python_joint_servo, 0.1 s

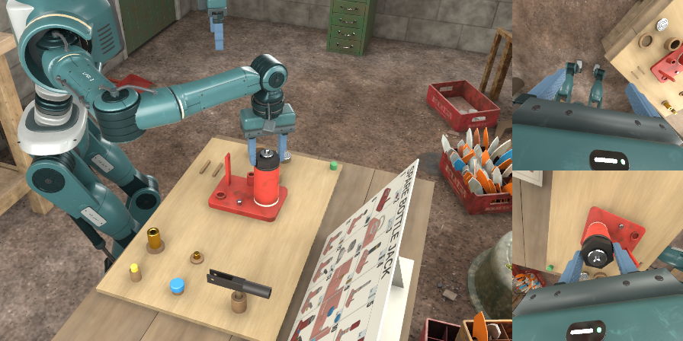R joints 91 67 -86 86 -90 94 -75, 478 -430 152, 0 0 -100, -100 -7 0, 55. L joints 120 4 -98 82 -60 89 -105, 413 -54 287, 0 0 -100, 0 -100 0, 110. Torso joints 401. Base. Camera 296 -1338 828, 14 78 -61, 99 -17 0
right.servo_j([1.580, 1.172, -1.506, 1.497, -1.573, 1.645, -1.315])
right.gripper.move(0.055)
left.servo_j([2.093, 0.073, -1.709, 1.429, -1.042, 1.559, -1.826])
left.gripper.move(0.110)
torso.move(0.401)
base.move(0.000, 0.000, 0.000)

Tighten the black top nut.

right.servo_j([1.579, 1.171, -1.505, 1.496, -1.573, 1.645, -1.322])
right.gripper.move(0.034)
